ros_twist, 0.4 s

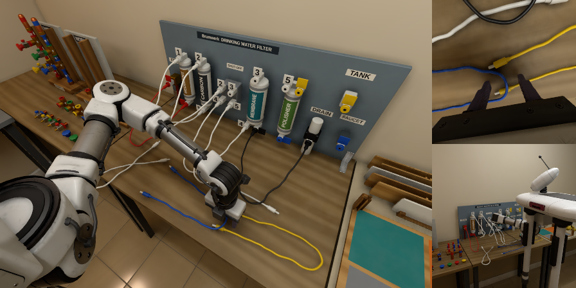R 546 -142 28, 0 0 -100, 1 -100 0, 58. Base. Camera 294 -296 684, 57 39 -72, 54 -84 -4

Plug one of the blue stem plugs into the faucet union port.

twist: {linear: {x: 0.000, y: 0.028, z: 0.028}, angular: {x: 0.00, y: 0.00, z: 0.00}}
gripper: {position: 0.058}
cmd_vel: {linear: {x: 0.000, y: 0.000}, angular: {z: 0.000}}
